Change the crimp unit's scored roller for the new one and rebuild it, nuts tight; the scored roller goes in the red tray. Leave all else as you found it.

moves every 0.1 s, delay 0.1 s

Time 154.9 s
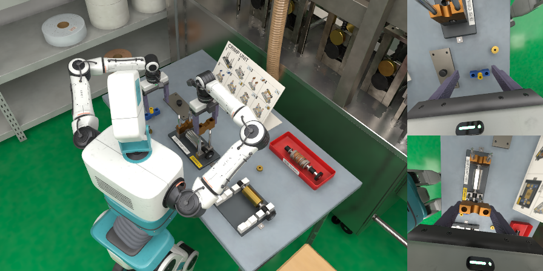C550 R502804515500600500580500560084e543740451 L441834575500600500420500440100e371756550

R500505500 L481515515
L489508509
hold
hold
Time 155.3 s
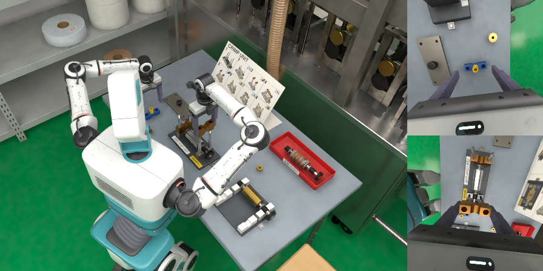C550 R502806515500600500580500560084e543741451 L436838580500600500420500440100e368758549

hold
hold
R500505500
R500513500
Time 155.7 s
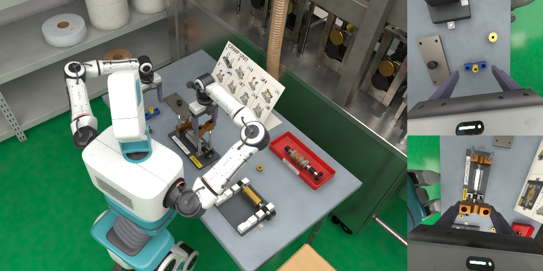C550 R502807515500600500580500560084e543741452 L436838580500600500420500440100e368758549

R500516500
R500514500
R500510500
R499507499
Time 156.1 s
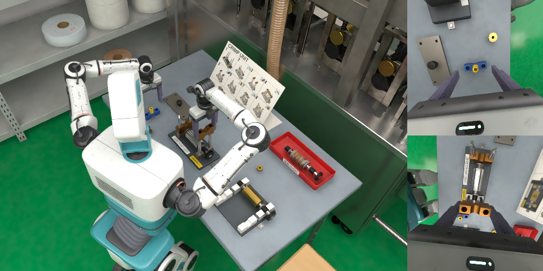C550 R503814515500600500580500560084e545744452 L436838580500600500420500440100e368758549

hold
R500499500
hold
hold
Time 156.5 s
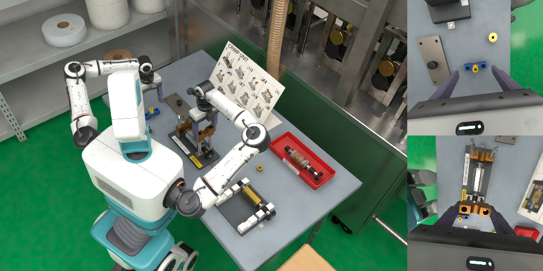C550 R503815515500600500580500560084e545745453 L436838580500600500420500440100e368758549

R500506500
R500514500
R500522499
R500527500
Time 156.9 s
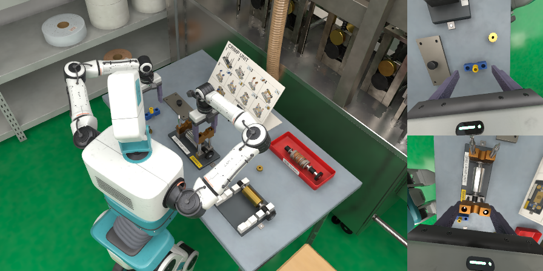C550 R503821515500600500580500560084e546748453 L436838580500600500420500440100e368758549

R500530500
R500529500e501510505
R500525500
R500520500
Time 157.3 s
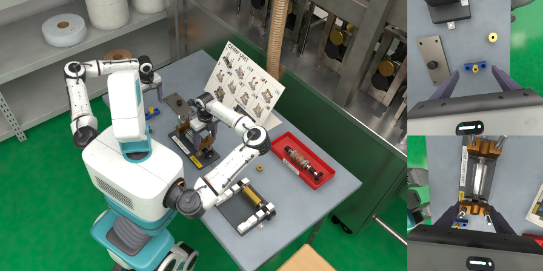C550 R503834515500600500580500560084e547753455 L436838580500600500420500440100e368758549

R500515500
R500509500
R500503500
hold
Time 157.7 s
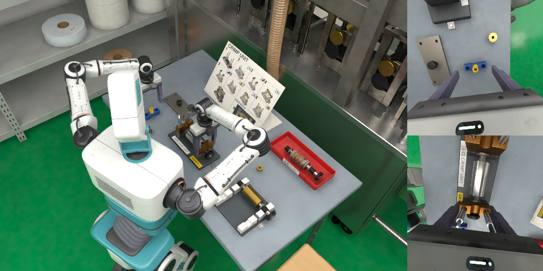C550 R503839515500600500580500560084e547755456 L436838580500600500420500440100e368758549

hold
R500501500500500500516
hold
hold
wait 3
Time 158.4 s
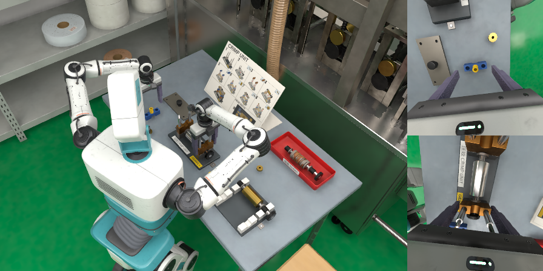C550 R503839515500600500580500560100e547755456 L436838580500600500420500440100e368758549

R500495499
R500487500
R500476500
R500468500
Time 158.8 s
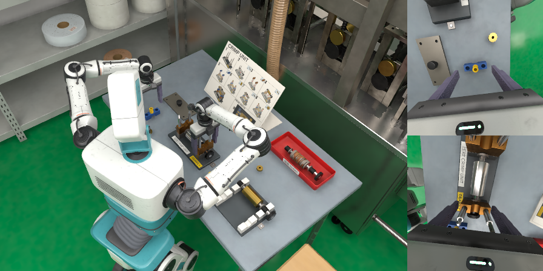C550 R502836515500600500580500560100e547753455 L436838580500600500420500440100e368758549

R500463500
R500461500
R500461500
R500462500e493482496
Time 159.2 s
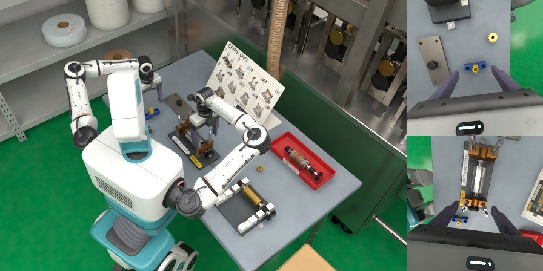C550 R503819515500600501580500560100e546746453 L436838580500600500420500440100e368758549

R501468498e494484495
R504476494
R507487492500500500460
R508497490
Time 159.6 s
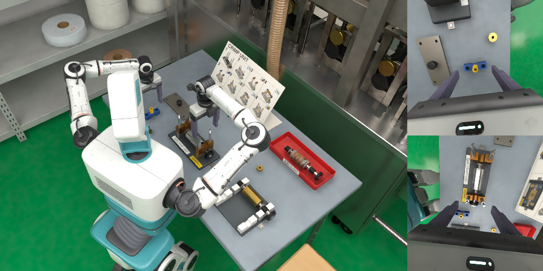C550 R504807513500600501580500560100e545741449 L436838580500600500420500440100e368758549

R512505486
R518510480
R523514472499500500500 L500500500
R528517467
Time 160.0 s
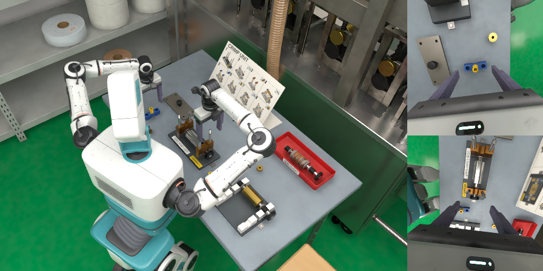C550 R510809506500600501580500560070e552744440 L436838580500600500420500440100e368758549

R530519464e522511461
R530519463
R530519463
R531519463
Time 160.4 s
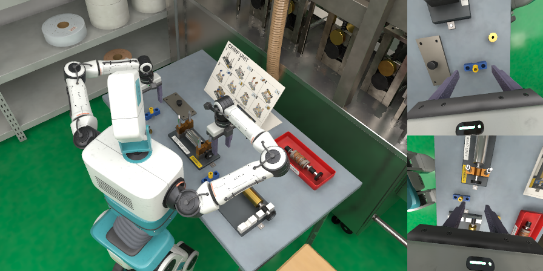C550 R523817490500600501580500560060e561750422 L436838580500600500420500440100e368758549

R531519463
R531519463
R531519463e504518454
R530518463
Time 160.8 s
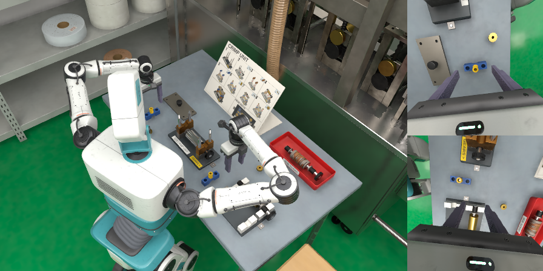C550 R536826474500600500580500560060e565759402 L436838580500600500420500440100e368758549

R529518465
R528517466
R524514472
R517510480
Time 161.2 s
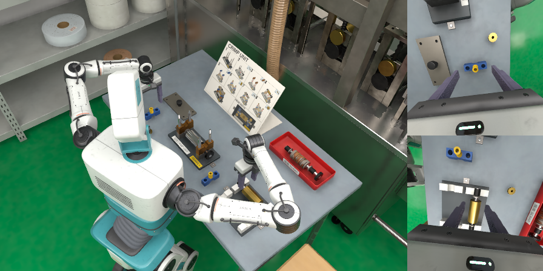C550 R549833459499600500580500560060e563768384 L436838580500600500420500440100e368758549

R510506489
R504503495
hold
hold
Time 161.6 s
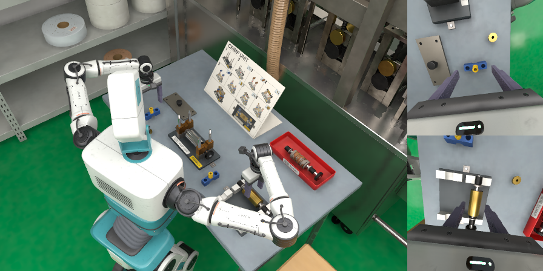C550 R552836455500600500580500560060e562770380 L436838580500600500420500440100e368758549

hold
hold
R500506501
R500514500
R500522500
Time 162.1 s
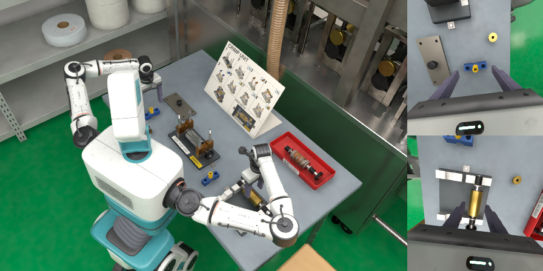C550 R552838455500600500580500560060e562771381 L436838580500600500420500440100e368758549

R500526500
R500522500
R500515500
R500508500
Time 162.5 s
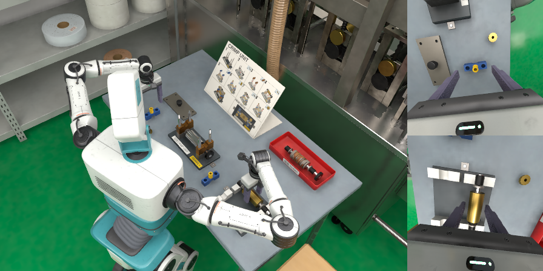C550 R552847455500600500580500560060e563772381 L436838580500600500420500440100e368758549

hold
hold
hold
R500499500500500500460
R500499500500500500460
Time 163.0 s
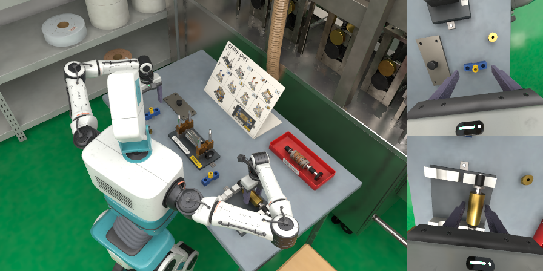C550 R552848455500600500580500560060e563773381 L436838580500600500420500440100e368758549

R500500500500500500460
hold
R500500500500500500460
R500500500500500500490
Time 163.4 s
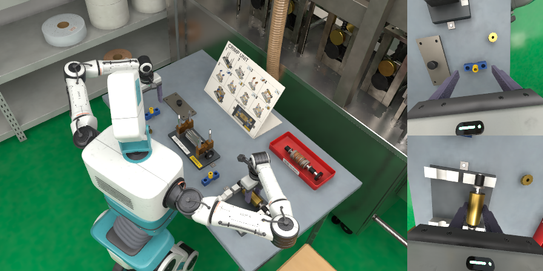C550 R552848455500600500580500560044e563773381 L436838580500600500420500440100e368758549

R500495500500500500490
R500487500500500500490
R498474502
R495461506
R489459515e504481517
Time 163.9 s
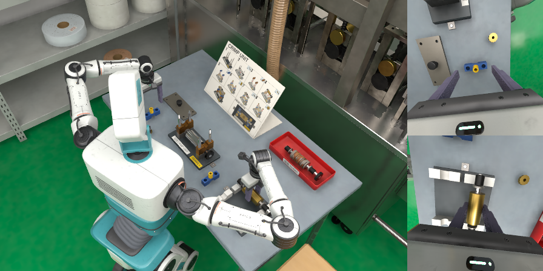C550 R551840455499600500580501560044e563771381 L436838580500600500420500440100e368758549

R481458526e507476530
R475461533e506471541
R471465536e504472544
R471468535e500473544
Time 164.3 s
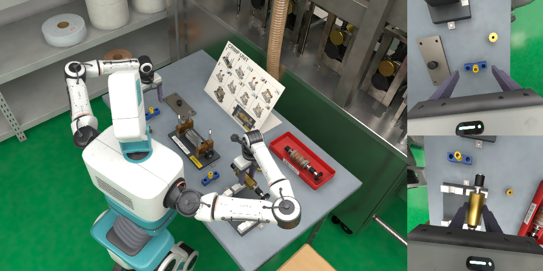C550 R542826468500600500580500560044e565760397 L436838580500600500420500440100e368758549

R471468535e496473544
R472467535e493475543
R471467535e489475542
R471469535e486476542
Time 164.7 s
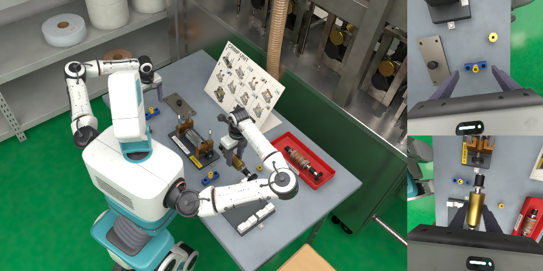C550 R529814483500600500580501560044e562750416 L436838580500600500420500440100e368758549

R471471536e483478542
R470475538e480480542
R468481539e477484543
R467487540e474488543
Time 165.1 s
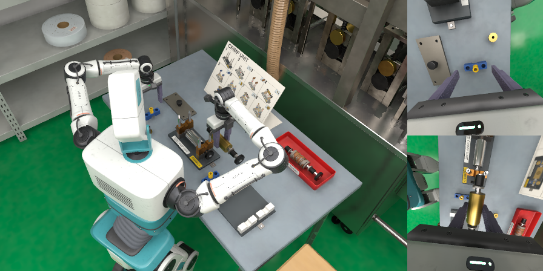C550 R516805500500600500580501560044e554742435 L436838580500600500420500440100e368758549

R467491540e472492542
R467492540e470495541
R467493540e467497540
R468494539e466499537
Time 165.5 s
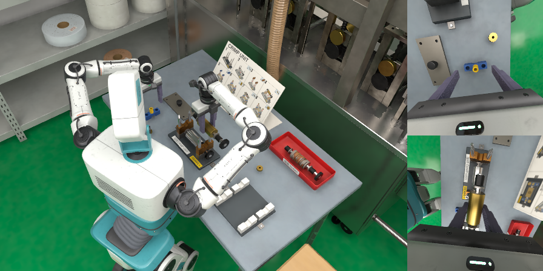C550 R501803518500600499580501560044e540740454 L436838580500600500420500440100e368758549

R471495536e466501532
R477501528e473503524
R487511517e485507515
R496520508e497509508
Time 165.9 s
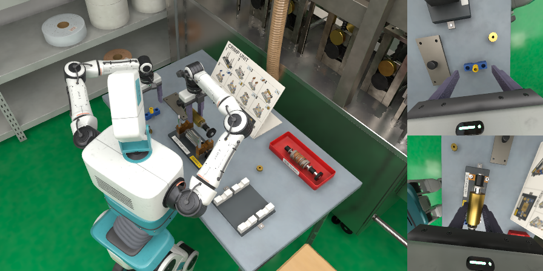C550 R491806530500600500580500560044e529742465 L436838580500600500420500440100e368758549

R501525502e503511504
R501526499e504511503
R500525498e504511503
R500522499e503509503
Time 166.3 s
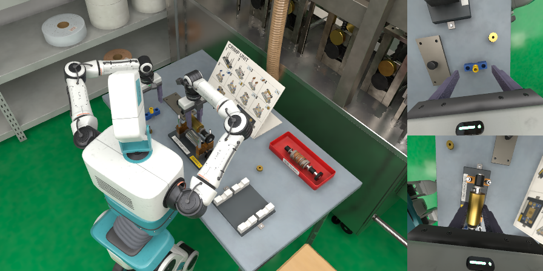C550 R491819531500600500580500560044e531748467 L436838580500600500420500440100e368758549

R501518499e501508503
R501510499e500504502
Re499501501
R499495499
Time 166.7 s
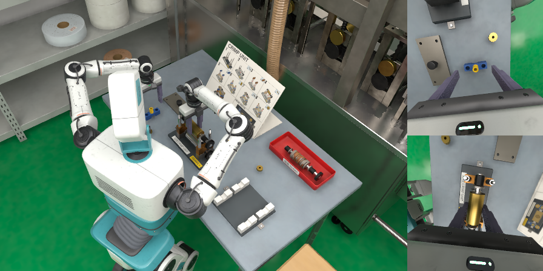C550 R491826531500600500580500560044e532751468 L436838580500600500420500440100e368758549

hold
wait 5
R500495498
hold
hold
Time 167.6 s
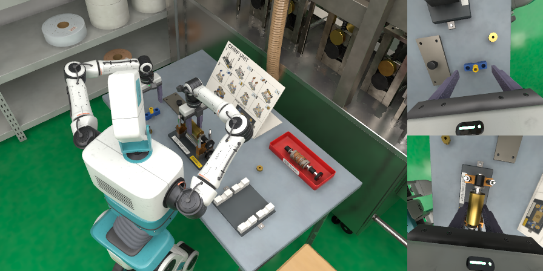C550 R491826530500600500580500560044e532751468 L436838580500600500420500440100e368758549

hold
R499497500 L500508499
R499501499 L500518499
R500508499 L499527499
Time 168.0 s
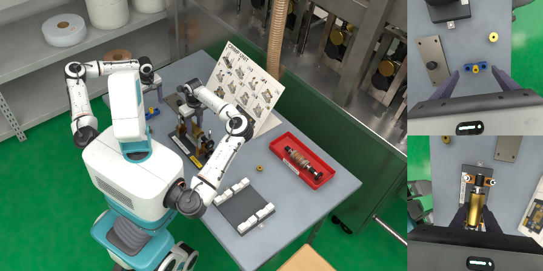C550 R491827530500600500580500560044e532751468 L436842580500600500420500440100e368760550

R500513499 L499531499
R500511499 L500527499
R499506499 L500519500e504504502
R500500500 L499509499
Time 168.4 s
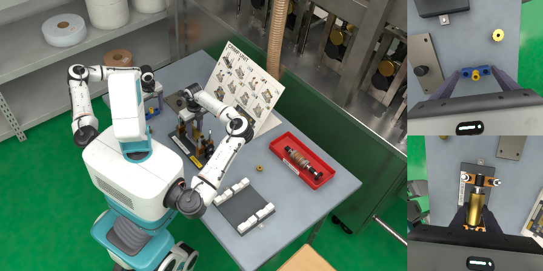C550 R491834530500600500580500560044e533754469 L436854580500600500420500440100e370763551

R500497499 L499502499
hold
hold
R499500499500500500516
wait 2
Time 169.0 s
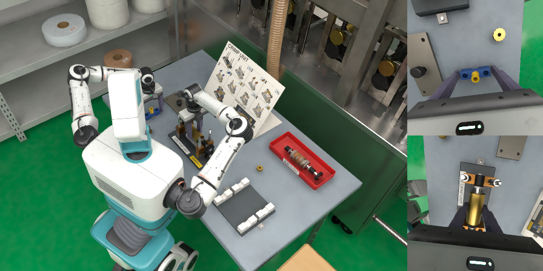C550 R491834531500600500580500560044e532754469 L436854580500600500420500440100e370763551

hold
hold
L500500500500500500460
L500500500500500500460
L500500500500500500460
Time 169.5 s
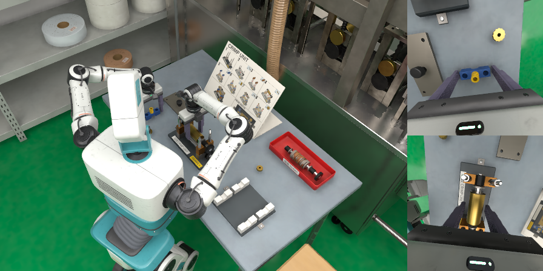C550 R491834530500600500580500560060e532754469 L436854579500600500420500440100e370763551

L500499500500500500460
L500499500500500500490
L500499500500500500490
L500499500500500500490
hold
R500495500
R500486500
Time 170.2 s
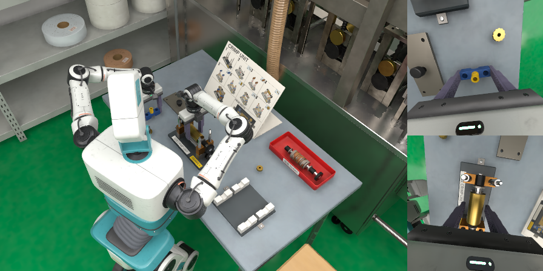C550 R491834530500600500580500560060e532754469 L436854579500600500420500440084e370763551

R501475499 L501495500
R501466497e498481493 L501486500
R504461490500500500540 L506476496
R508461477 L514469488
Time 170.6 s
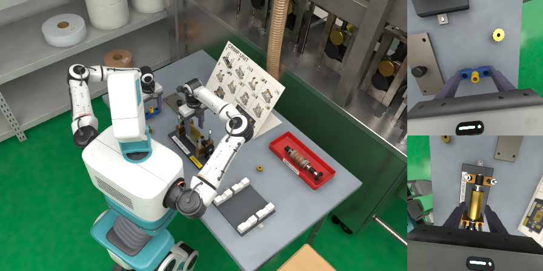C550 R491822529500600500580500560060e532747466 L436851579500600500420500440084e370762551

R512466467 L523465482
R514473463 L529464478
R512482467 L532465476e522479499
R508491476 L532465476
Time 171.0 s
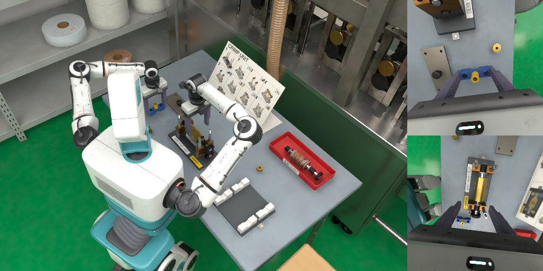C550 R496809516500600501580499560100e541740453 L446836571500600500420500440084e377754550

R507499479 L531464476
R508505477 L531464476
R510514473 L532464475
R512527469 L532465475e528479492
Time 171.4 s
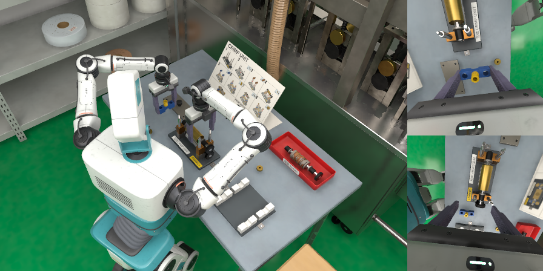C550 R500809506500600500580500560100e547741445 L460821561500600500420500440084e388747549

R512536467 L532466476
R512540467e519514478 L531468476
R511541468e517514478 L528476478
R511539469 L523487483
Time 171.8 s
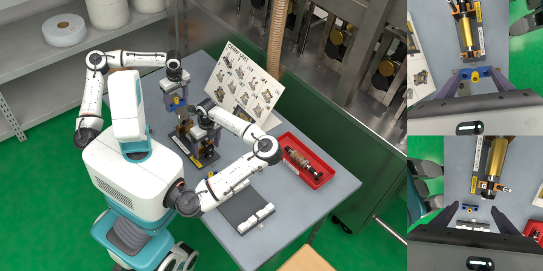C550 R505825492500600500580500560100e556747436 L474807550500600500420500440084e400739545

R509532474 L515499489
R506523482 L507508495
R503513490 L502510498
R501505496 L500505500
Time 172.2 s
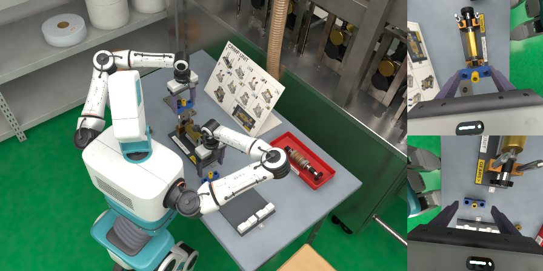C550 R508837482500600500580500560100e560752430 L480808546500600500420500440084e404740544

hold
L499499500
R500500500
hold
hold
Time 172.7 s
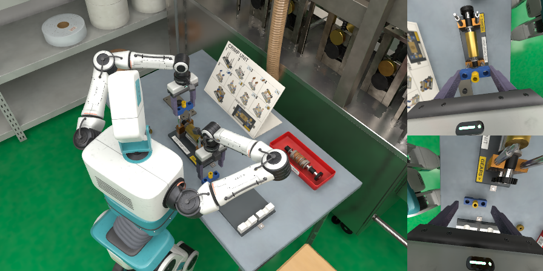C550 R508838481500600500580500560100e560752430 L479809546500600500420500440084e404740544

hold
hold
R501500500
hold
hold
L500499500
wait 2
R500500500 L500501500
L500504499
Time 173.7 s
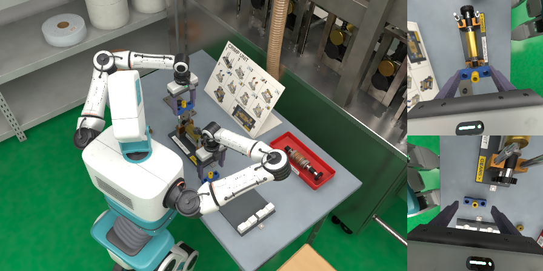C550 R509838481500600500580500560100e560752430 L479809546500600500420500440084e404740545

L500509499
L500513500
L500514500
L500512500
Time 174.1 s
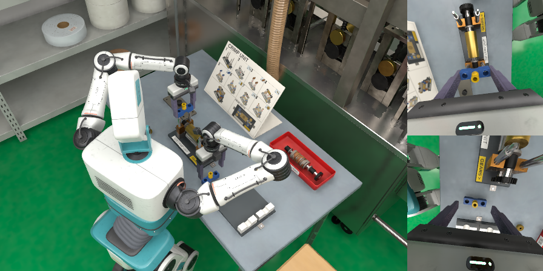C550 R509838481500600500580500560100e560752430 L479814546500600500420500440084e404742546

L500508500
L500505500
L500502500
hold
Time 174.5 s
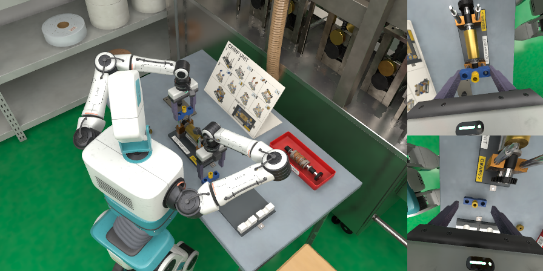C550 R509838481500600500580500560100e560752430 L479818546500600500420500440084e404744546

hold
R500509500 L500508499e502500500
R499518500 L500517499e502503501
R499527500 L500524500e503507503
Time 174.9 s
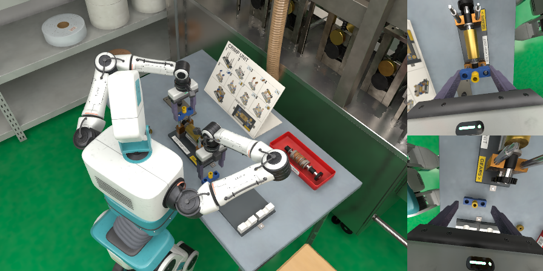C550 R509841481500600500580500560100e560754431 L479820546500600500420500440084e405744547

R500532500 L500524501
R500528500 L500519500
R500519500 L500512500
R500509500
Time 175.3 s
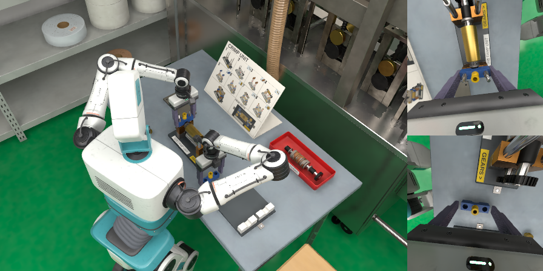C550 R509853482500600500580500560100e561760434 L479830546500600500420500440084e406748548

R500503500 L500500500
hold
hold
L500500500500500500516
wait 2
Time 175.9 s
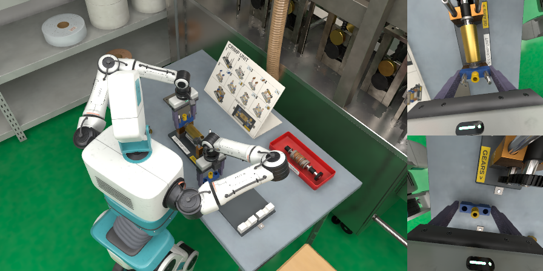C550 R509854481500600500580500560100e561760435 L479830546500600500420500440084e406748548

hold
hold
hold
R500500500500500500460 L500496500
R500500500500500500460 L500487500
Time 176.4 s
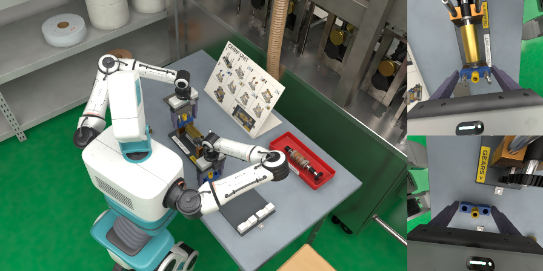C550 R509854482500600500580500560100e561760435 L479830546500600500420500440100e406748548

R500500500500500500460 L500476500
L500467499
L500463500
L500462500e499483492
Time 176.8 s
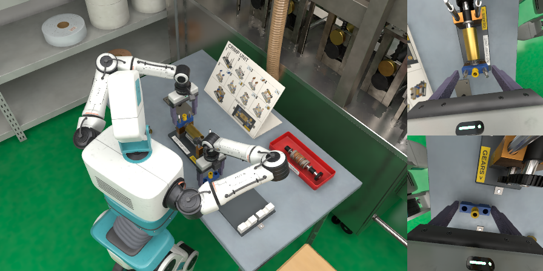C550 R509854482500600500580500560100e561760435 L479819546500600500420500440100e404743546

R500495500 L499468503500502500500
R500487500 L499478508500505500500
R499477505500500500460 L497490514500508501460
R498466513500500500490 L496501519500511501460
